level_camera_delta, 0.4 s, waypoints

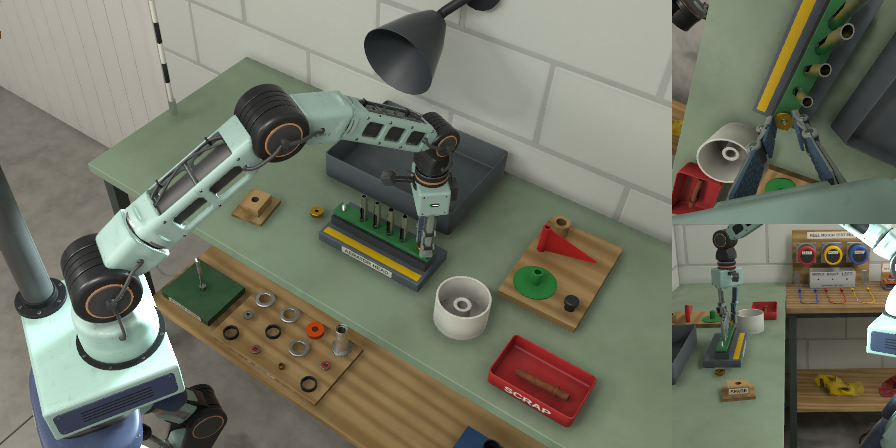R 173 1134 1057, 1 100 1, -8 -1 100, 29. Base. Camera 2025, -1 71 70, 100 1 0

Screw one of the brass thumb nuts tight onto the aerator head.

R500500499500606501494 B500500500
